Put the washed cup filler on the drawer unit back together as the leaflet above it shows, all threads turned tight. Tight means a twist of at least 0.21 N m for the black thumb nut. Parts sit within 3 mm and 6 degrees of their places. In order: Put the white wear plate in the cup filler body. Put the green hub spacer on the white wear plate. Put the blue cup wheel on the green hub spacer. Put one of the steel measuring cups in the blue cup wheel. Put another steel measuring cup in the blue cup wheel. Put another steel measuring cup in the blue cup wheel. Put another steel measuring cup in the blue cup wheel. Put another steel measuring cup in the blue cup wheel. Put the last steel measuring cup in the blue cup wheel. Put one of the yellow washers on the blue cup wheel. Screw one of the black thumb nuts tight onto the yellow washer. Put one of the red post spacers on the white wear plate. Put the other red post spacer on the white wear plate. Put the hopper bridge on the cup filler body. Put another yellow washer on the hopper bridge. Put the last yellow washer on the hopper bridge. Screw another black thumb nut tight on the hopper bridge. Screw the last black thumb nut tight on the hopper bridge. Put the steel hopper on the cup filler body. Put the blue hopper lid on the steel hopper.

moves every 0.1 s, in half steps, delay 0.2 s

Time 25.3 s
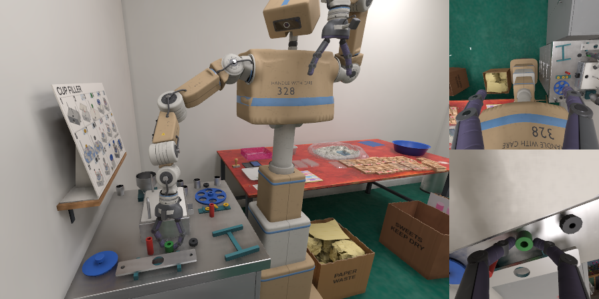C517 R456631404497599485598500482027t500478646i500522646e455525456 L589494446500600500403500474126t500575646i500426647e629426497

Rt500503498i500494498
Rt500506497i500490496
R501490504
R501480504t500507498
R505460506500494500500
R510440513500484500500
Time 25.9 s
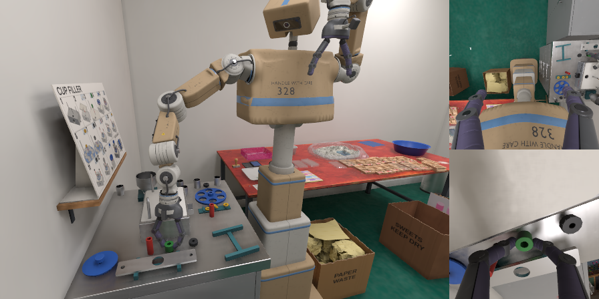C517 R456631404497599485598500482023t500480645i500520646e455524456 L589494446500600500403500474126t500575646i500426647e629426497

R514426525500474500500
R513420538502468499500
R507414552502466499500
R497416565500466500500
R487422575499466498500
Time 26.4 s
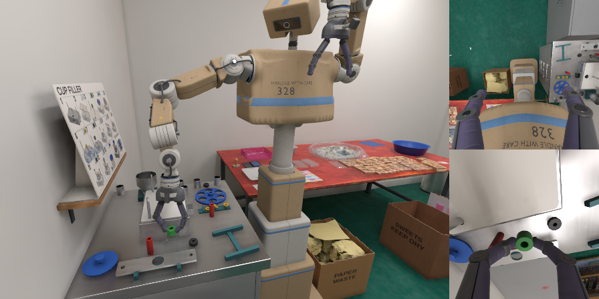C517 R458614409500599484600500501023t500480645i500520646e444508463 L589494446500600500403500474126t500575646i500426647e629426497

R476428584500466497500
R467436583500468497500
R460442583502470499500e494404545
R456448581502470499500
R457456573502472499500
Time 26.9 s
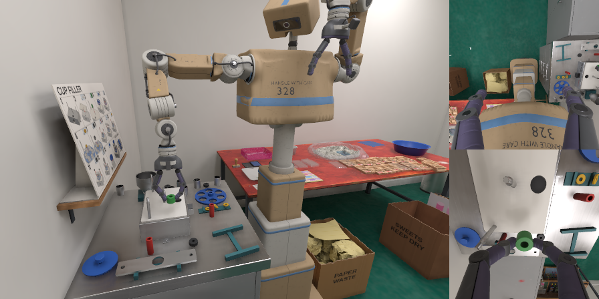C517 R454597427504599484596501527023t500480645i500520646e438486472 L589494446500600500403500474126t500575646i500426647e629426497

R466468558502478499500
R477478540500484500500
R489486521500490500500
hold
R501496504
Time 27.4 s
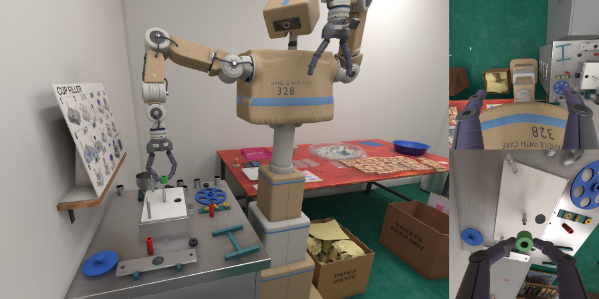C517 R444588443507599486588500548023t500480645i500520646e439469481 L589494446500600500403500474126t500575646i500426647e629427497

hold
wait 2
R500506510
R498516514
R498524511
R499526506
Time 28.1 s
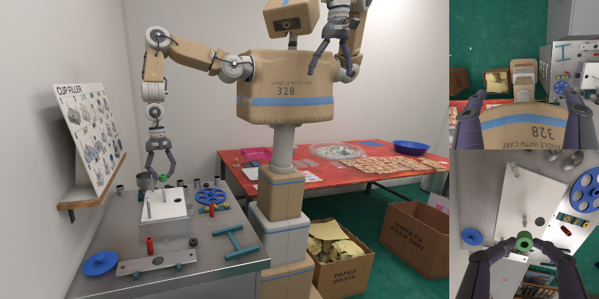C517 R443589445508599487587500549023t500480645i500520646e439469481 L589494446500600500403500474126t500575646i500426647e629426497

R501524504
R501520504
R501518504
R502520503
R502530503
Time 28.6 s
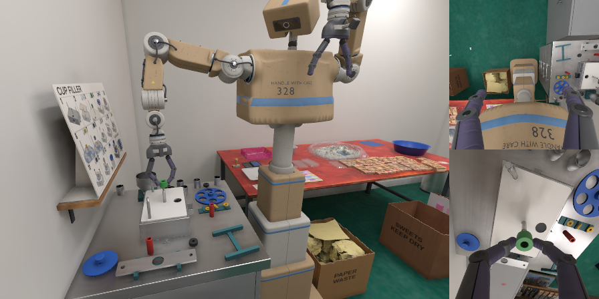C517 R443595445508599487587500549023t500480645i500520646e438474479 L589494446500600500403500474126t500575646i500426647e629426497

R501540502
R501550502
R502550503
R502540503
R502524503
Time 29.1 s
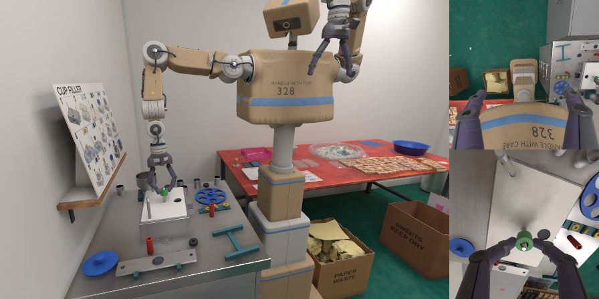C517 R443605445508599487587500549023t500480645i500520646e438482476 L589494446500600500403500474126t500575646i500426647e629426497

R502510503
R502500503
hold
hold
hold
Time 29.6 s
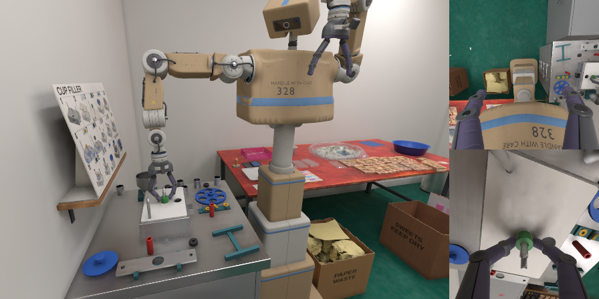C517 R443611446508599487587500549023t500480646i500520646e438488474 L589494446500600500403500474126t500575646i500426647e629426497

hold
Rt500503499i500495499
Rt500501500i500499500
Rt500498500i500502500
Rt500496500i500504500
Rt500493500i500507500
Rt500493500
Rt500496500
hold
R502490503
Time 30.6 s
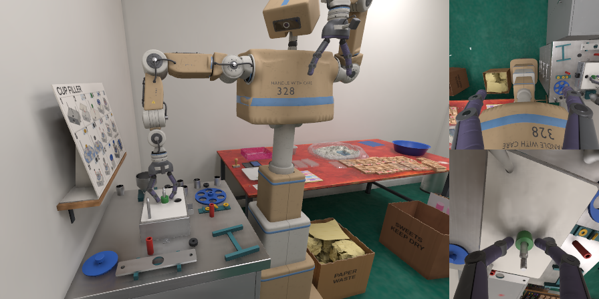C517 R443611445508599487587500549037t500473646i500527646e438488474 L589494446500600500403500474126t500575646i500426647e629426497

R501478502
R501456504t500499500i500501500
R502432506499498498500
R506422515495492496500
R512428529490482493500
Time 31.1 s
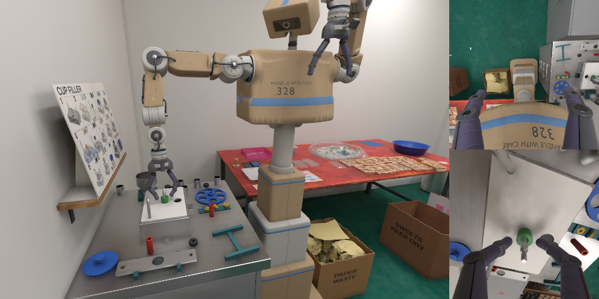C517 R443607446507599487587500549040t500471646i500528646e438485475 L589494446500600500403500474126t500575646i500426647e629426497

R519452541487474490500
R526482548486470488500
R537506552486468488500
R545518553489466488500
R553522553491464492500
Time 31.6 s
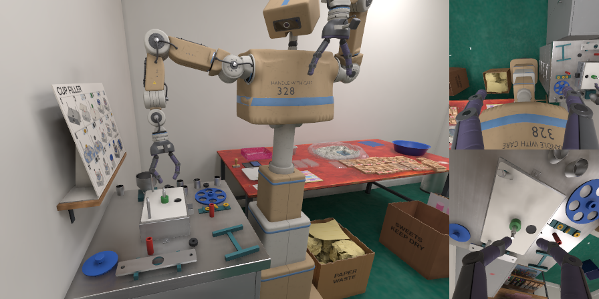C517 R447593453516597480578500563041t500471646i500529646e439470481 L589494446500600500403500474126t500575646i500426647e629426497

R557524552495462494500
R560526552498462497500
R557528552499464498500
R555534553500464500500
R558542557501462502500
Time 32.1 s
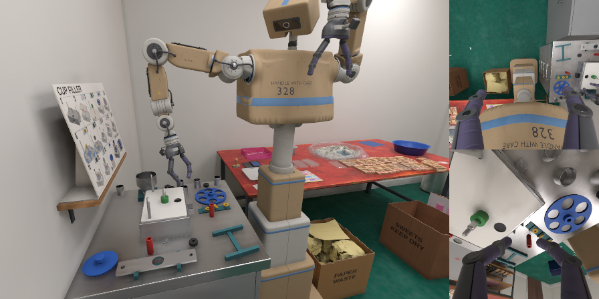C517 R460600466529594482553500585041t500471646i500529646e438477479 L589494446500600500403500474126t500575646i500426647e629427497

R556546558501462504500
R560550562502462509500
R557548562503466510500
R555544559503468510500
R545534549502474509500
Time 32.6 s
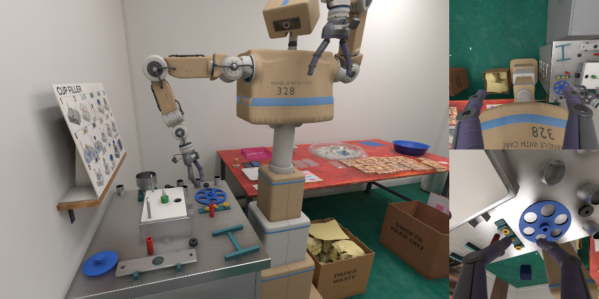C517 R476613482531595494519500598041t500471646i500529646e437496476 L589494446500600500403500474126t500575646i500426647e629427497

R531522534500482507500
R517512520500490503500
hold
R501498504
hold
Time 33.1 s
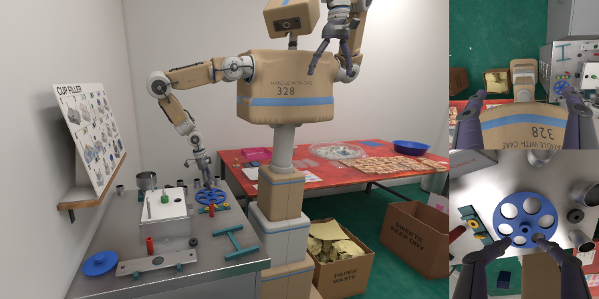C517 R484620491526597500501500600041t500471646i500529646e439506475 L589494446500600500403500474126t500575646i500426647e628427497

hold
R501506502
R501516502
R503526500501500502500
R503532500
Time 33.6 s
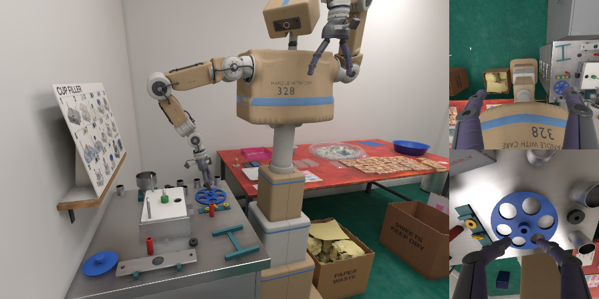C517 R484622491526597500501500600041t500471646i500529646e439507475 L589494446500600500403500474126t500575646i500426647e628427497

R504530502
R502522503
R501514502
R501510502
R501506502
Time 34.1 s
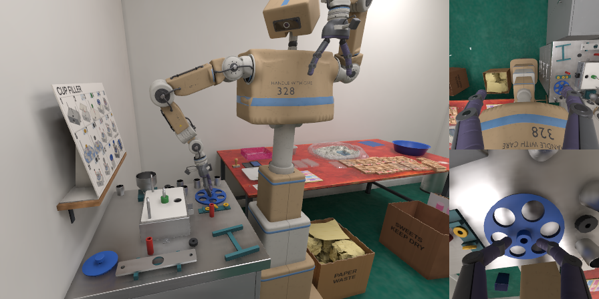C517 R485629491526597500501499600041t500471646i500529646e441513475 L589494446500600500403500474126t500575646i500426647e628427497

hold
hold
Rt500504500i500496500
hold
Rt500505500i500496500
Rt500504500i500496500
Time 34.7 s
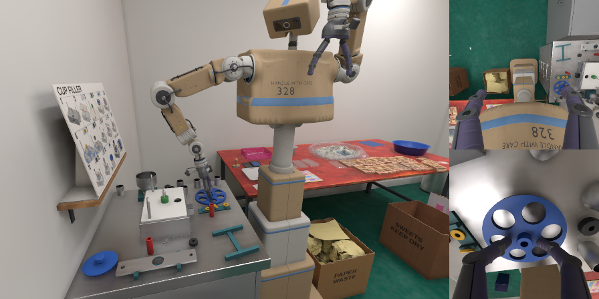C517 R485630491526597500501499600040t500472646i500528646e442515475 L589494446500600500403500474126t500575646i500426647e628427497

Rt500504500i500496500
Rt500504500i500496500
Rt500504500i500496500
Rt500504500i500496500
Rt500499500i500496500
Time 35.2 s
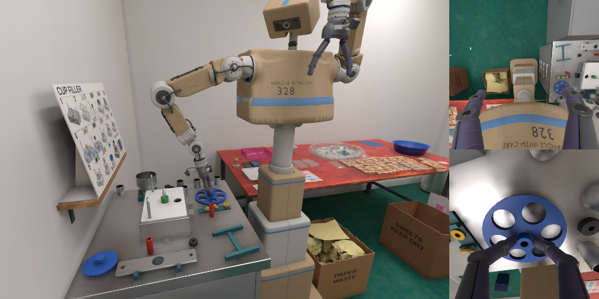C517 R485630491526597500501499600025t500479646i500521646e442515475 L589494446500600500403500474126t500575646i500426647e628427497

Rt500503499i500495499
Rt500507497i500489496
Rt500512496i500485494
R502494503
R502484503
R501468502i500485495
R498442497
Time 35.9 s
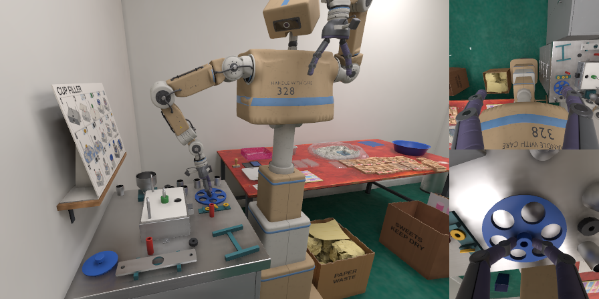C517 R485630491526597500501499600021t500481646i500519646e442515475 L589494446500600500403500474126t500575646i500426647e628427497

R490418490499502498500
R478408474499506498500
R467410460499508496500
R455418444500512493500e493388520
R447430437500516493500e501404524
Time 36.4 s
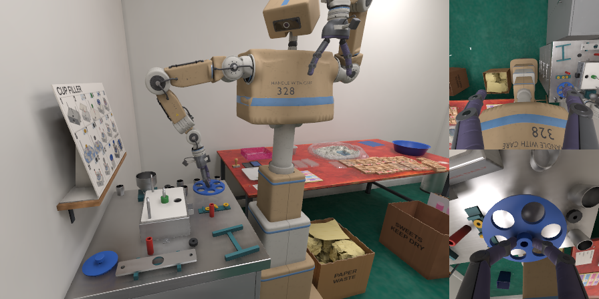C517 R481612487526597499504500600021t500481646i500519646e437493476 L589494446500600500403500474126t500575646i500426647e628427497

R442436431500518493500
R443442428500520493500
R444446422499522496500
R446452418499524498500
R450460415500526503500
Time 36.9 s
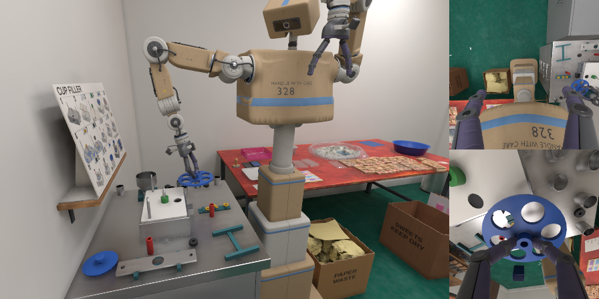C517 R468597470531595495517500599021t500481646i500519646e438474481 L589494446500600500403500474126t500575646i500426647e628427497

R456468415502528506500
R458474421503530510500
R459482436503530510500
R467490457502522506500
R475494477501514502500
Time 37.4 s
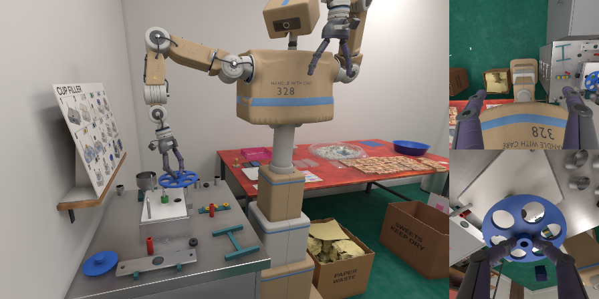C517 R454587447525596489543500590021t500481646i500519646e439469481 L589494446500600500403500474126t500575646i500426647e629427497

R488498494498506501500
hold
R502496503
hold
R500496503
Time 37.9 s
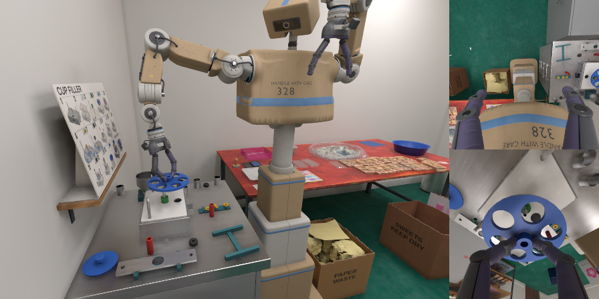C517 R449587442522597487551500586021t500481646i500519646e439470481 L589494446500600500403500474126t500575646i500426647e629427497

R492498509500502500500
R482500513
R473508521503502500500
R470516523503504500500
R478520517
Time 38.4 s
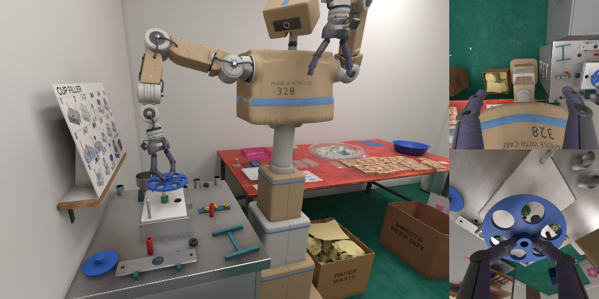C517 R447587443522597487552500586021t500481646i500519646e439470481 L589494446500600500403500474126t500575646i500426647e629427497

R492520509
R501518504
R502518503
R502518503
R501520502
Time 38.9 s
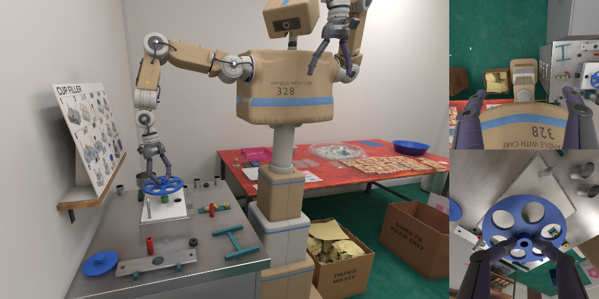C517 R442593445522597488553498585021t500481646i500519646e438474479 L589494446500600500403500474126t500575646i500426647e629427497

R502530503
R502538503
R501532502
R501520502
R502508503
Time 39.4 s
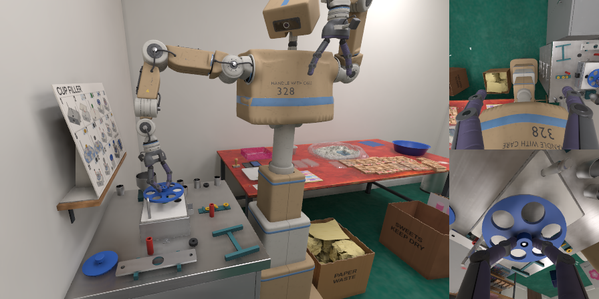C517 R443602445522597488553498585021t500481646i500519646e438483476 L589494446500600500403500474126t500575646i500426647e629427497

hold
hold
hold
Rt500505498i500492497
Rt500499500i500499500
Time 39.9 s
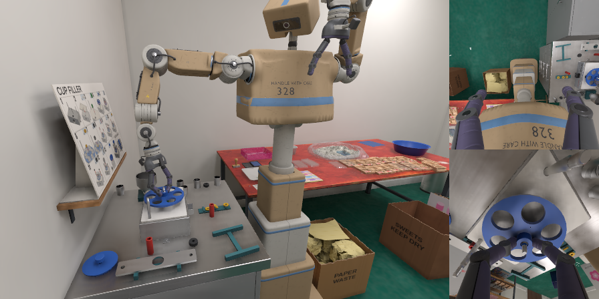C517 R443605445522597488553499585021t500481646i500519646e438484476 L589494446500600500403500474126t500575646i500426647e629427497

Rt500498500i500502500
Rt500496500i500504500
Rt500493500i500507500
hold
hold
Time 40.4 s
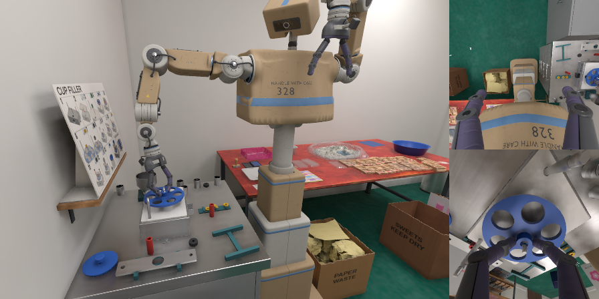C517 R442604445522597488553499585028t500478646i500522646e438484476 L589494446500600500403500474126t500575646i500426647e629427497

hold
R502492503
R502480503
R498468507501498502500t500494500i500506500
R492462516502496503500
R478462534503492508500
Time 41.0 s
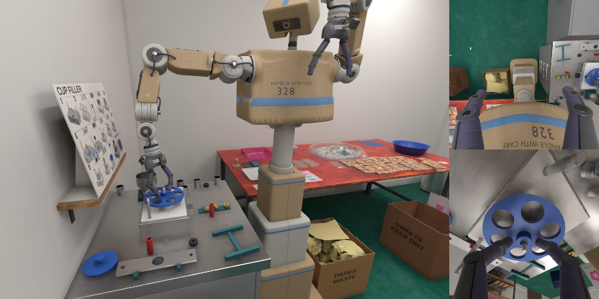C517 R443603445521597488553499585038t500473646i500527647e438483476 L589494446500600500403500474126t500575646i500426647e629427497

R463466553507486512500
R448470570509482518500
R440474580510478523500
R439476582511478524500e506472511
R439482582512478529500
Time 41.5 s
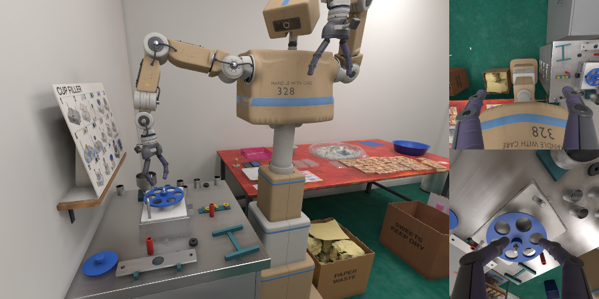C517 R434595455513599494545499589049t500467646i500533647e439473479 L589494446500600500403500474126t500575646i500426647e629427497

R441488575510480530500
R444492572510480530500
R445498569509478531500
R450504566506478531500
R448510564506478531500
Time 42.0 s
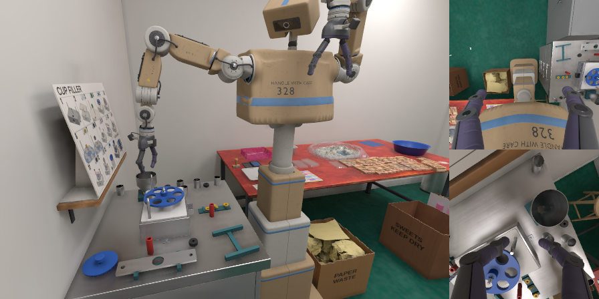C517 R417591476489599504527499596049t500467646i500533647e440467481 L589494446500600500403500474126t500575646i500426647e629427497

R448518560504478532500
R447528555501478532500
R445538554500476530500
R440550550501474527500
R434560542500470523500
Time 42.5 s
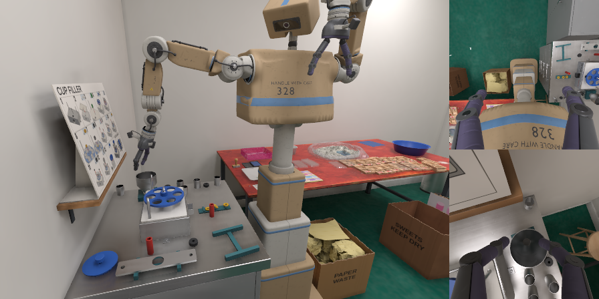C517 R401596492459591502505500600049t500467646i500533647e437479479 L589494446500600500403500474126t500575646i500426647e629427497

R433564528498470514500
R437562513496472505500
R450548500499478498500e511586524
R466532495499484496500
R482514499
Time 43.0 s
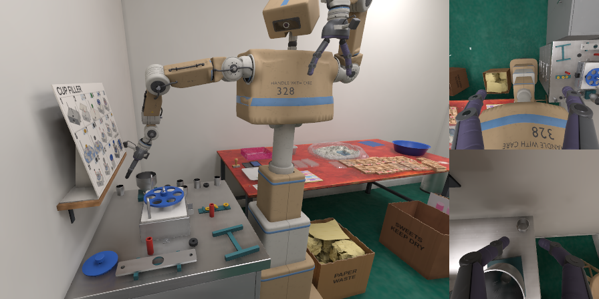C517 R385610499449585491482499598049t500467646i500533647e438503479 L589494446500600500403500474126t500575646i500426647e629427497

R496504498500498500500
hold
hold
hold
hold
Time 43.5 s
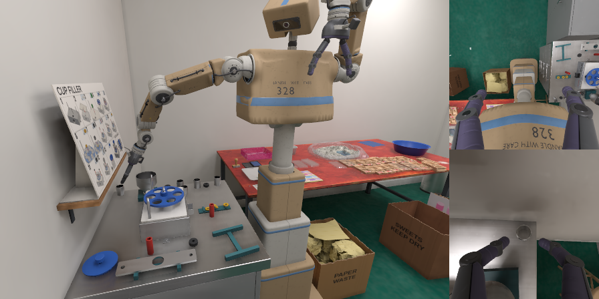C517 R380615498451586488475500597049t500467646i500533647e439511482 L589494446500600500403500474126t500575646i500426647e629426497

hold
hold
R504498502
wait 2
R501496502
R501498502
R498504501
R493512500499500498500
R486524498
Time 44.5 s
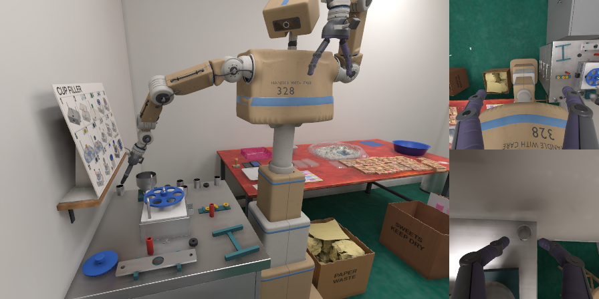C517 R380616498451586488475500597049t500467646i500533647e439511482 L589494446500600500403500474126t500575646i500426647e629426497

R480530497
R484528499
R492518499
R494512499
R496508498
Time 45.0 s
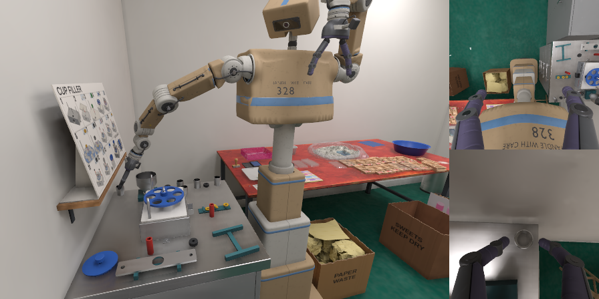C517 R375623497452587487475500597049t500467646i500533647e442520486 L589494446500600500403500474126t500575646i500426647e629426497

hold
hold
R501496502
Rt500505500i500495500
hold
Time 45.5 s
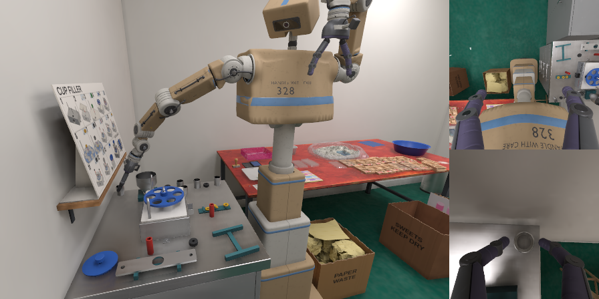C517 R374625497452587487475500597049t500467646i500533647e443523489 L589494446500600500403500474126t500575646i500426647e629426497

Ri500495500
Rt500505500i500495500
Ri500495500
Rt500504500i500495500
Rt500504500i500495500
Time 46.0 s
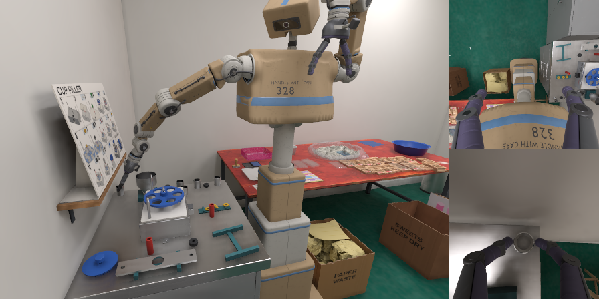C517 R374625497452587487475500597035t500474646i500526647e443524489 L589494446500600500403500474126t500575646i500426647e629426497

Rt500502500i500497499
Rt500505499i500492498
Rt500506498i500490497
R504494502
R504482502t500507498i500489497
R504468502500498503500
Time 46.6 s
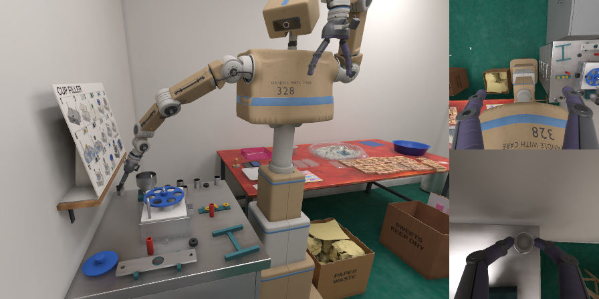C517 R374625497452587487475500597031t500476646i500524647e443523489 L589494446500600500403500474126t500575646i500426647e629426497

R518448507496492511500
R533428510493488520500
R550420503491484527500
R560420490490484530500
R566430465491486524500
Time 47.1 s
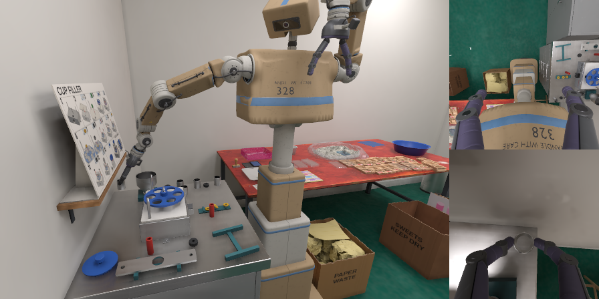C517 R378613498444581482469500595031t500476646i500523647e439510482 L589494446500600500403500474126t500575646i500426647e629426497

R567440439494486515500
R566454422496486505500
R566464415499484498500
R566470408503480490500
R567472406505476486500
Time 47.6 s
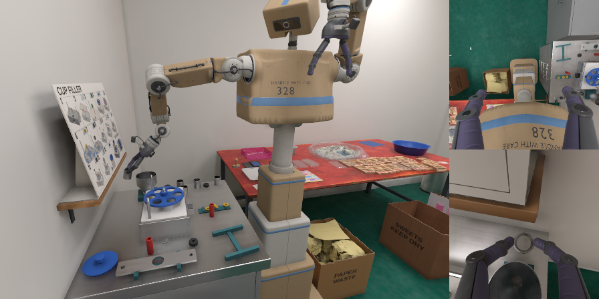C517 R395598484436571471458499591031t500476646i500523647e437496478 L589494446500600500403500474126t500575646i500426647e629426497

R568476408506474485500
R572480410508470484500
R576484412510468483500
R578486418512466483500
R577484426512468486500
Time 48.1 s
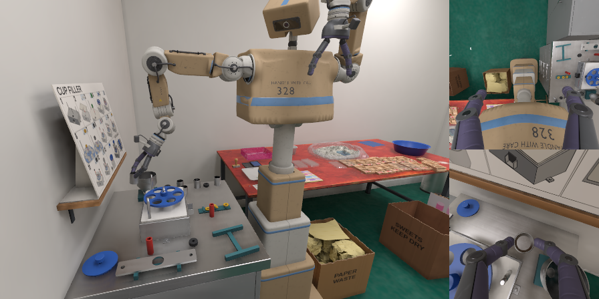C517 R411593462449578464441499581031t500476646i500523647e437482477 L589494446500600500403500474126t500575646i500426647e629426497

R570484440509472488500
R551488459505480494500
R533490475502486496500
R517492490
R506494498
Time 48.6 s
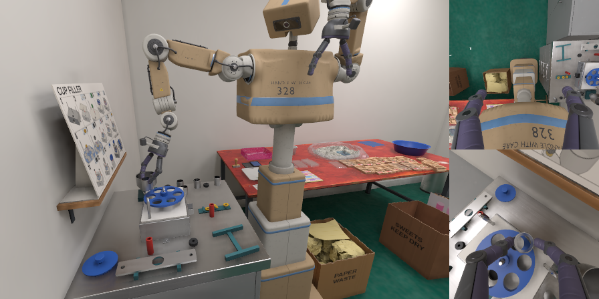C517 R430591443468586461422500563031t500476646i500523647e439473477 L589494446500600500403500474126t500575646i500426647e629426497

hold
R501496502500500500500
hold
hold
R504508505
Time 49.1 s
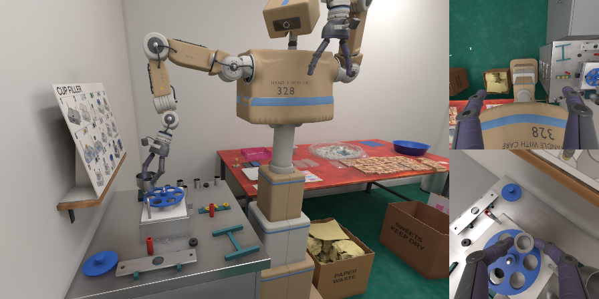C517 R431590442469587460421500561031t500476646i500523647e439473477 L589494446500600500403500474126t500575646i500426647e629426497

R505520506
R504526505
R502524503
R502522503
R504522505
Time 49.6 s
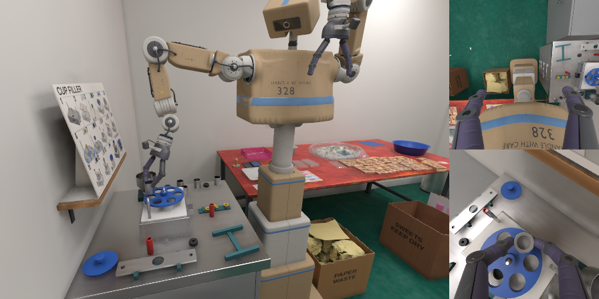C517 R431595443469587460421500561031t500476646i500523647e438478476 L589494446500600500403500474126t500575646i500426647e629426497

R502524503
R501526504
R501524504
R502520503
R502510503
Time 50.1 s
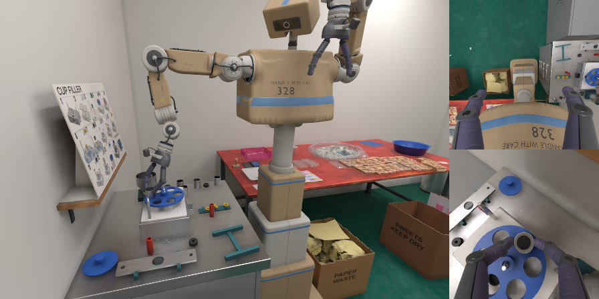C517 R431601443470587460421500561031t500476646i500523647e438484475 L589494446500600500403500474126t500575646i500426647e629426497

hold
hold
hold
Rt500504499i500495499
Rt500499500i500499500
